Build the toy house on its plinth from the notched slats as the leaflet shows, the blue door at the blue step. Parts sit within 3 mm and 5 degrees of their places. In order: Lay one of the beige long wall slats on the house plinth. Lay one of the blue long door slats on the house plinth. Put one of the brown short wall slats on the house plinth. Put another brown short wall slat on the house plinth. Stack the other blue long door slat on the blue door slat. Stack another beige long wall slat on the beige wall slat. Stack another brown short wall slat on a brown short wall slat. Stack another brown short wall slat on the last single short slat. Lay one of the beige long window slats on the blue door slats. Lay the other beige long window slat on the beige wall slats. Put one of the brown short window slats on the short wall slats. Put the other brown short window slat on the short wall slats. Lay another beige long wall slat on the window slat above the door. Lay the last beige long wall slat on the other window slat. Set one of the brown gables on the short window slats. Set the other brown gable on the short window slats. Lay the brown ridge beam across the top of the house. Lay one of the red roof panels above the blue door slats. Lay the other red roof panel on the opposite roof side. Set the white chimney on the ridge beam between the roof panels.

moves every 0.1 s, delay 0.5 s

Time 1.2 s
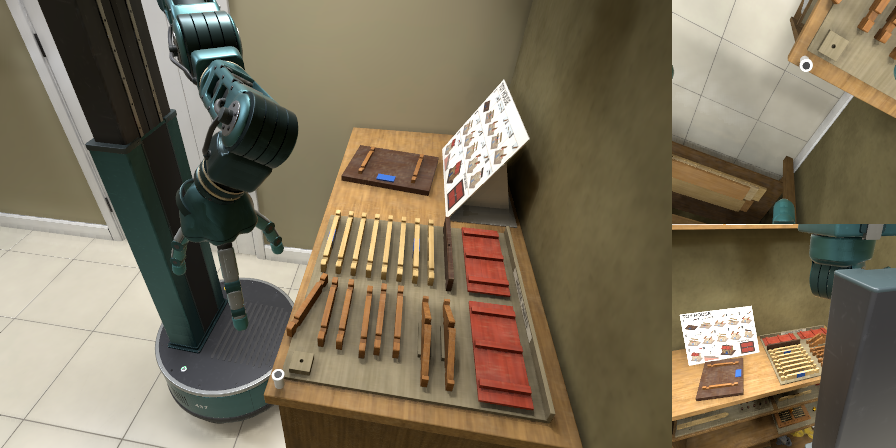C538 R462605353500600500598500479148t500416653i573542653m427542653e452542409

hold
B501500504
B503500513
B506500527
R502500501 B508500540
B511501552
R503500501 B514501562
R502500501 B516501571
B516501576
R501500501 B517501580
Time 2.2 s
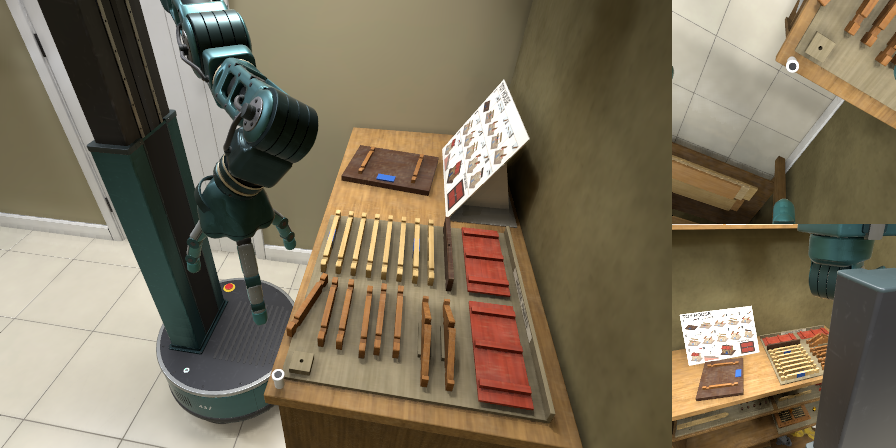C538 R472605356500600500599500485148t500416653i573542653m427542653e459542412

B517501580
R500499501 B517501579
B516501576
B515501569
B513501560
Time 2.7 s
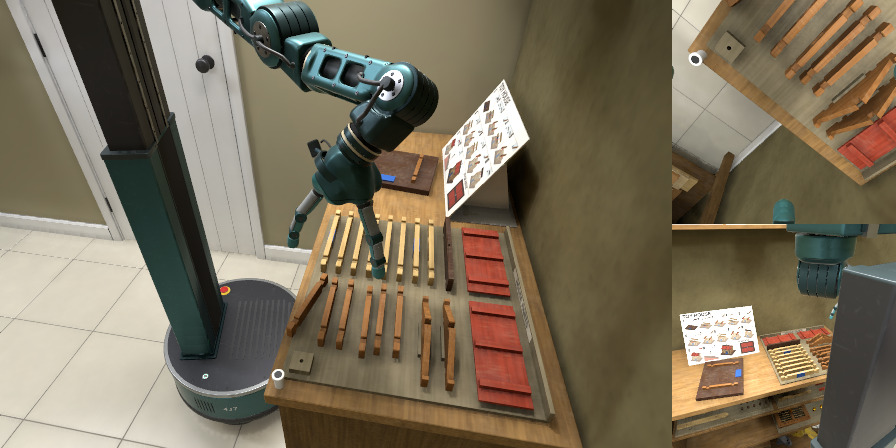C538 R511605379500600500599500510148t500416653i573542653m427542653e484541429

B511501550
R498500499 B509500538
R498500498 B506500524
B503500511
R499499498
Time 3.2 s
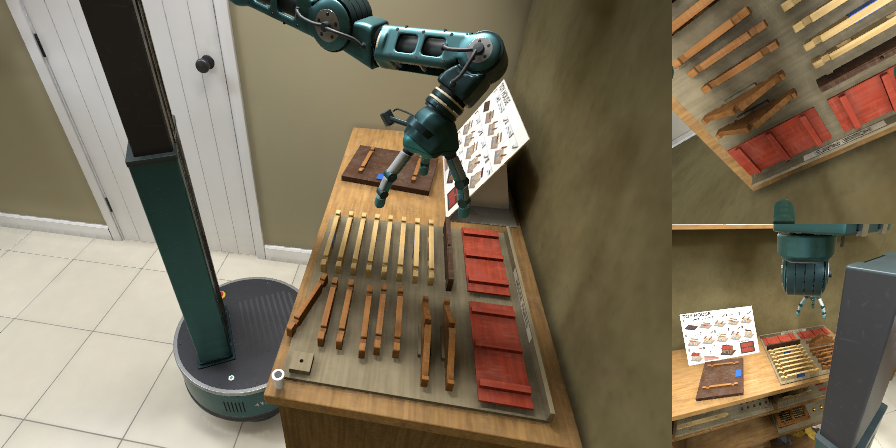C538 R544605411500600500594500535148t500416653i573542653m427542653e505541452

R498499498
hold
hold
hold
hold
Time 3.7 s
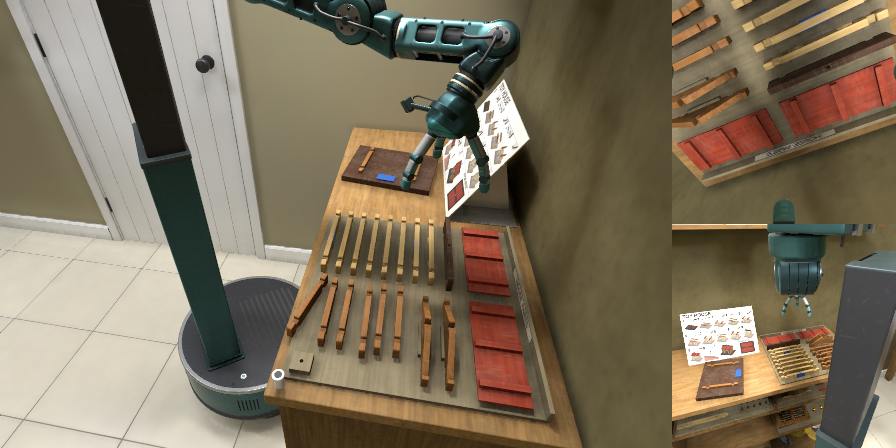C538 R552605422500600500590500543148t500416653i573542653m427542653e510541461

hold
R501501499499499499500
R503502498498498498500
R505503498498496496500
R506502497497495495500
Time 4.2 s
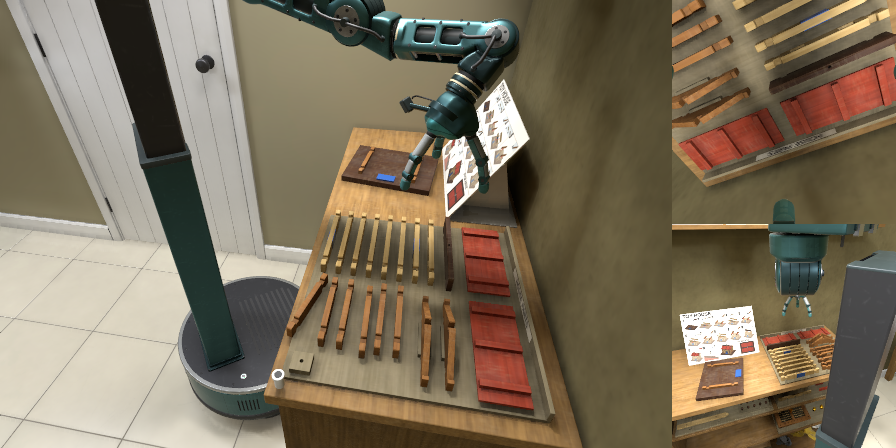C538 R552605422500600500590500543148t500416653i573542653m427542653e509542460

R505503498496495495500
R505503498495494494500
R503502499494494493500
R501501500494493493500
R498500501494493494500
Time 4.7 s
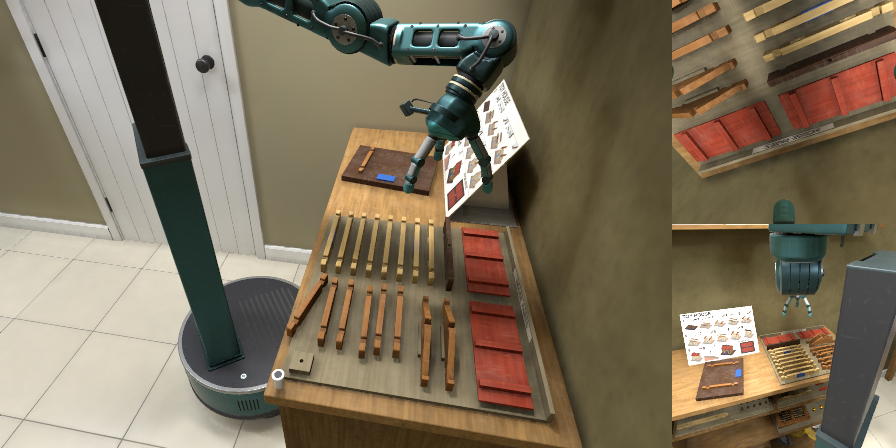C538 R553606421505600497588497547148t500416653i573542653m427542653e508548462

R496499502494494494500
R494498503494495494500
R493497503495495495500
R493497503496496496500
R494497503497497497500
